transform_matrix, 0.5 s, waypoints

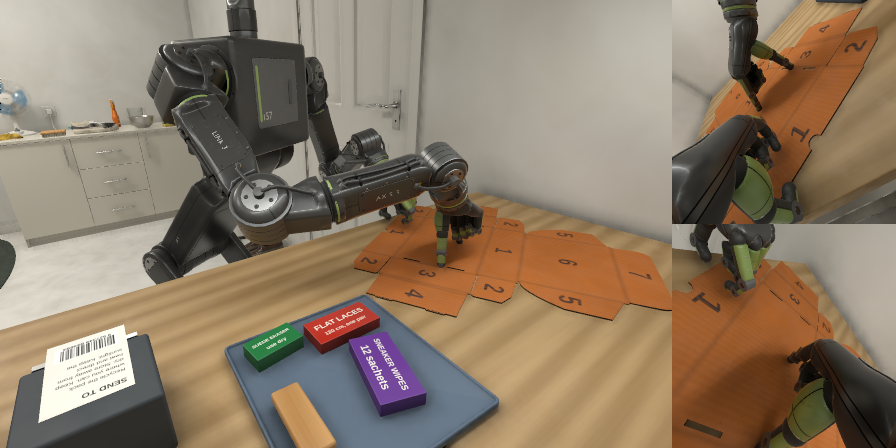R 518 -31 12, 8 0 -100, 13 99 1, 74, tips 15 -15 122, 15 105 124, 6 44 74, -10 40 66, -21 39 60. L 368 83 5, 14 0 -99, -87 49 -12, 26, tips 17 -18 106, 17 -75 108, 6 -44 74, -10 -40 66, -22 -39 60. Base. Camera 610 -737 349, -42 83 -38, 90 44 -3
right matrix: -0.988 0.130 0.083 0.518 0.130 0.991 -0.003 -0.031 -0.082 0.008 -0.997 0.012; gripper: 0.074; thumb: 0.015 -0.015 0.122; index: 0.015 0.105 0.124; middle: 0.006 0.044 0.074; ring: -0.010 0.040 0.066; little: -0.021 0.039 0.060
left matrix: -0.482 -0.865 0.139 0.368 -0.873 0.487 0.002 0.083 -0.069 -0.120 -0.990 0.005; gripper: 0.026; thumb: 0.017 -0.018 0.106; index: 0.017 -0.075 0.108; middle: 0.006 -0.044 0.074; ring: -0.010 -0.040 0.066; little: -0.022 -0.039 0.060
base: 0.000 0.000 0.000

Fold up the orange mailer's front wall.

right matrix: -0.989 0.130 0.075 0.517 0.130 0.991 -0.001 -0.033 -0.075 0.009 -0.997 -0.006; gripper: 0.059; thumb: 0.016 -0.007 0.124; index: 0.016 0.107 0.124; middle: 0.006 0.043 0.075; ring: -0.010 0.040 0.067; little: -0.021 0.039 0.059
left matrix: -0.482 -0.865 0.137 0.367 -0.873 0.487 0.002 0.083 -0.069 -0.119 -0.991 -0.001; thumb: 0.016 -0.018 0.106; index: 0.017 -0.076 0.108; little: -0.021 -0.039 0.060
